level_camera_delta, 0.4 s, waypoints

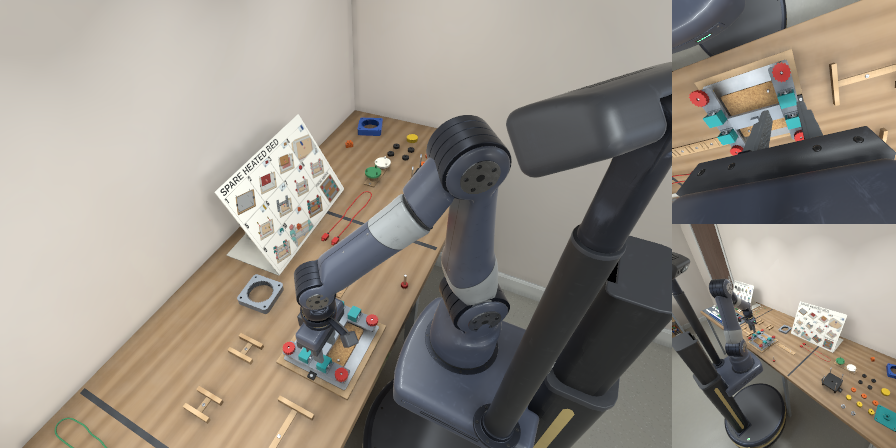R -74 817 459, 0 100 0, -49 0 -87, 38. Base. Camera 1753, -4 70 72, 100 6 0

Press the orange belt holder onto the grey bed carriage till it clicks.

R501500501500500500500 B451437500
